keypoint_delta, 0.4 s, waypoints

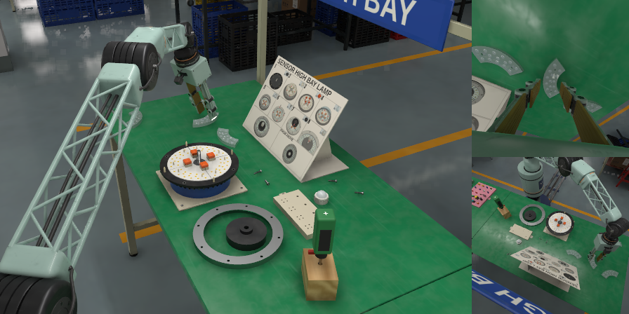R -123 858 1670, 22 95 23, -72 0 69, 56. Camera 913, 0 54 84, 100 1 0

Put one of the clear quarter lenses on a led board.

R500523499
